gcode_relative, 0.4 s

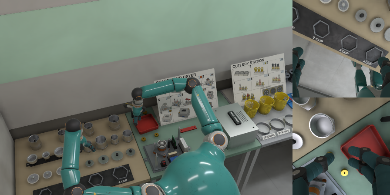R 552 -100 991, 9 -1 -100, 60 -80 6, 23, tips 0 -21 145, 12 20 146, -12 19 146. L 484 328 1085, 0 0 -100, 0 -100 0, 126, tips 0 75 145, 12 -74 147, -12 -74 147. Base. Camera -430 704 2346, 55 -49 -68, -67 -74 -1

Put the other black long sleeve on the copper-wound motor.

T1 G91 G1 X73.1 Y-40.3 Z-18.3 A2.7 B-3.9 C-12.9 S23.7
